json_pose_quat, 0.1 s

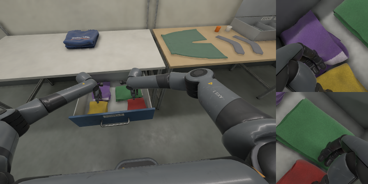R 596 -11 717, -45 -1 -89, 89 3 -45, 44, tips 17 16 124, 26 77 124, 6 77 124, -15 77 121. L 589 254 715, -45 -1 -89, -89 -5 45, 44, tips 17 -16 123, 26 -77 124, 6 -77 125, -15 -77 121. Base. Head -5 52. Camera 125 -6 1369, 61 -5 -79, -9 -100 0
{"right": {"position": [0.596, -0.011, 0.717], "rotation": [0.162, -0.675, -0.700, 0.165], "gripper": 0.044, "thumb": [0.017, 0.016, 0.124], "index": [0.026, 0.077, 0.124], "middle": [0.006, 0.077, 0.124], "ring": [-0.015, 0.077, 0.121]}, "left": {"position": [0.589, 0.254, 0.715], "rotation": [0.163, 0.707, -0.668, -0.162], "gripper": 0.044, "thumb": [0.017, -0.016, 0.123], "index": [0.026, -0.077, 0.124], "middle": [0.006, -0.077, 0.125], "ring": [-0.015, -0.077, 0.121]}, "base": [0.000, 0.000, 0.000], "head": [-0.086, 0.908]}

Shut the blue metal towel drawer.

{"right": {"position": [0.599, -0.011, 0.739], "rotation": [0.151, -0.678, -0.703, 0.153], "ring": [-0.015, 0.078, 0.121]}, "left": {"position": [0.590, 0.253, 0.736], "rotation": [0.154, 0.709, -0.671, -0.151], "thumb": [0.017, -0.016, 0.124], "ring": [-0.015, -0.077, 0.122]}}
